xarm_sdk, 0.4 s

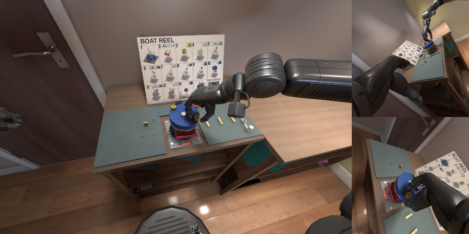R 417 -166 132, 5 1 -100, 69 72 4, 26, tips 15 26 124, 23 67 125, 6 67 125, -10 41 66, -22 40 59. L 388 345 187, 21 -45 -86, -37 78 -50, 96, tips 15 12 123, 21 -106 124, 4 -106 125, -13 -107 122, -28 -104 102. Base. Head -13 40. Camera 155 -18 461, 63 -17 -76, -22 -97 4
right.set_servo_cartesian([417.1, -165.7, 132.4, 177.5, 1.5, 136.0])
right.set_gripper_position(232)
right.move_thumb(14.8, 26.2, 124.5)
right.move_index(23.5, 67.5, 125.3)
right.move_middle(6.4, 67.4, 125.4)
right.move_ring(-10.0, 40.7, 66.0)
right.move_little(-21.7, 39.5, 59.4)
left.set_servo_cartesian([387.9, 344.9, 186.7, -149.9, 0.1, -154.9])
left.set_gripper_position(850)
left.move_thumb(15.1, 12.0, 123.1)
left.move_index(21.1, -105.7, 124.2)
left.move_middle(4.0, -106.2, 125.3)
left.move_ring(-12.5, -106.9, 121.6)
left.move_little(-28.1, -104.4, 102.2)
base.move(0.0, 0.0, 0.0)
head.move(-13.0, 40.0)

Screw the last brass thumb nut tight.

right.set_servo_cartesian([418.6, -167.1, 132.4, 179.0, 2.5, 175.8])
right.set_gripper_position(231)
right.move_thumb(14.3, 27.0, 123.9)
right.move_index(23.5, 67.4, 125.3)
right.move_middle(6.5, 67.9, 125.4)
right.move_little(-21.8, 39.7, 58.9)
left.set_servo_cartesian([388.0, 344.7, 186.7, -149.9, 0.1, -154.9])
head.move(-13.2, 39.9)
